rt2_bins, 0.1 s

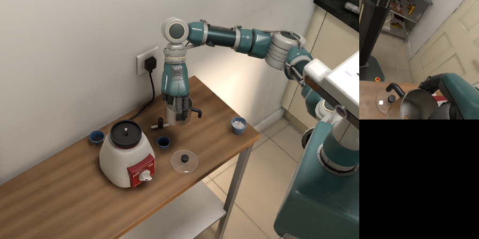R 479 -218 1055, 0 0 -100, -53 85 0, 72, tips 15 5 125, 24 92 126, 6 93 125, -10 42 56, -22 41 51. Base. Camera 151 585 2074, 23 -58 -78, -89 -45 6

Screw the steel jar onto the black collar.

0 136 140 142 128 128 140 104 128 128 128 128 128 128 128 128 128 128 128 128 128 128 128 128 128 128
